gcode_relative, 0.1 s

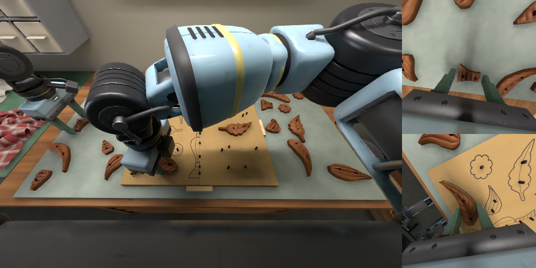R 358 100 55, 0 -1 -100, 98 -18 0, 36. L 512 420 31, 1 0 -100, -100 8 -1, 61. Base. Head 0 55. Camera 220 0 381, 57 0 -82, 0 -100 0

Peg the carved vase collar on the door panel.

T1 G91 G1 X0.1 Y0.2 Z-5.8 A0.0 B0.0 C0.0 S26.1
T2 G91 G1 X-0.1 Y0.0 Z-0.8 A0.0 B0.0 C0.0 S21.0
